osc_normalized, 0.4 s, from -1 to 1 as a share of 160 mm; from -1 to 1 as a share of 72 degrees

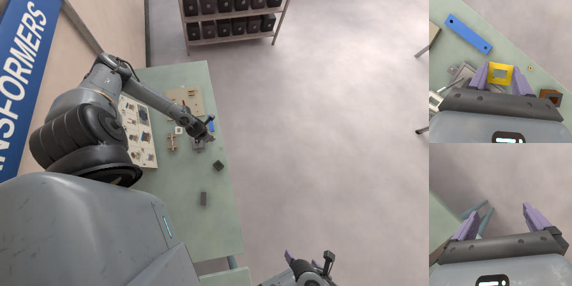R 398 -280 142, 18 15 -97, 68 -73 1, 94. L 341 401 55, 37 6 -93, 16 -99 0, 50. Base. Head 62 69. Camera 186 50 923, 17 32 -93, 88 -47 0

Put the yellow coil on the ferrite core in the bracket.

[0.000, 0.000, 0.000, 0.000, 0.000, 0.000, -1.00, -0.203, 0.143, 0.162, -0.001, 0.000, 0.440, 0.07, 0.000, 0.000, 0.000, 0.000, 0.000]
